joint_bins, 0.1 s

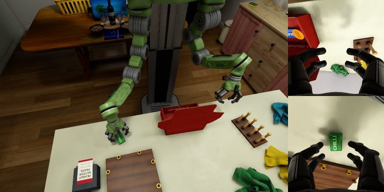R joints 23 12 43 52 136 131 -5, 559 -382 65, 7 3 -100, -44 90 -1, 64, tips 18 -40 146, 18 40 147, -18 40 147, -18 -40 147. L joints 20 -33 73 87 67 -141 -49, 459 280 164, 34 -9 -94, 0 100 -10, 46, tips 18 31 130, 18 -31 130, -18 -31 130, -18 31 130. Torso joints 705. Base. Camera 951 -241 929, -61 3 -79, 9 100 -3

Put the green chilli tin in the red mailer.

128 128 123 129 132 121 131 130 128 128 128 128 128 128 128 128 128 128 128 128 128 128 128 128 128 128 128 93 128 128 128 128 128 128 128 128 128 128 128 128 128 128 128 128
